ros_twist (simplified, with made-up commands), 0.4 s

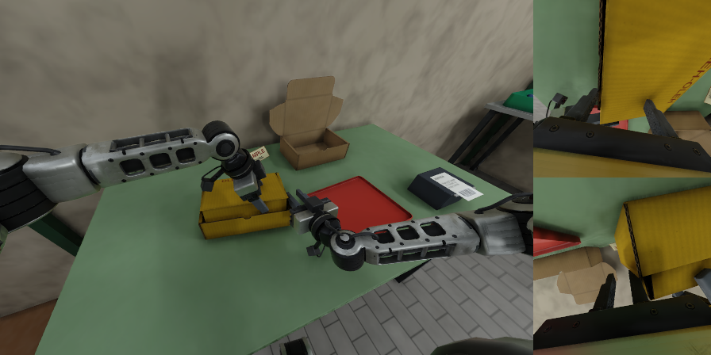R 455 -171 871, 96 18 -21, -18 98 1, 24. L 457 -72 891, 10 -38 -92, 99 -2 12, 80. Base. Head -12 41. Camera 120 -17 1254, 74 -16 -66, -21 -98 0

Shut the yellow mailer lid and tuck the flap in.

right_twist: {linear: {x: 0.000, y: 0.000, z: 0.000}, angular: {x: 0.00, y: 0.00, z: 0.00}}
right_gripper: {position: 0.024}
left_twist: {linear: {x: 0.002, y: 0.001, z: -0.025}, angular: {x: 0.02, y: 0.42, z: 0.01}}
left_gripper: {position: 0.080}
cmd_vel: {linear: {x: 0.000, y: 0.000}, angular: {z: 0.000}}
head: {pan: 0.00, tilt: 0.00}
